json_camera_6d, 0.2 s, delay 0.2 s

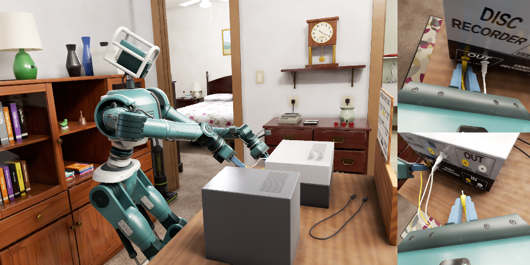R 166 130 1201, 72 62 30, 25 17 -95, 11. L 349 155 1430, 65 75 -15, -44 20 -88, 11. Base. Camera 494, -6 -98 -20
{"right": {"position": [0.166, 0.130, 1.201], "rotation": [0.642, -0.766, 0.028, 0.250, 0.175, -0.952], "gripper": 0.011}, "left": {"position": [0.349, 0.155, 1.430], "rotation": [0.625, -0.634, -0.455, -0.437, 0.199, -0.877], "gripper": 0.011}, "base": [0.000, 0.000, 0.000]}

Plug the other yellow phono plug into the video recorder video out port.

{"right": {"position": [0.166, 0.130, 1.201], "rotation": [0.642, -0.766, 0.028, 0.250, 0.175, -0.952], "gripper": 0.000}, "left": {"position": [0.355, 0.155, 1.427], "rotation": [0.622, -0.638, -0.454, -0.435, 0.200, -0.878], "gripper": 0.000}, "base": [0.000, 0.000, 0.000]}
